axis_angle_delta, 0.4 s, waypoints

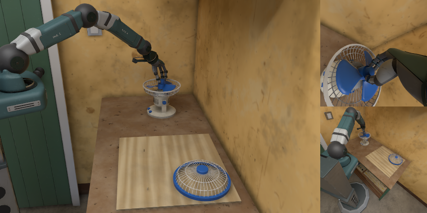R 793 135 202, 14 -22 -97, 88 48 1, 28, tips 16 25 124, 24 69 125, 6 68 124. Base. Camera -32 -1189 777, 47 77 -43, 85 -52 1

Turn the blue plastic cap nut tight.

position: -0.2 0.1 -0.1; rotation: -0.58 -0.43 0.70 29.2; gripper: 0.9; thumb: 0.1 1.8 -0.4; index: -0.2 -0.9 -0.2; middle: 0.0 -0.6 -0.2
base: 0.0 0.0 0.0
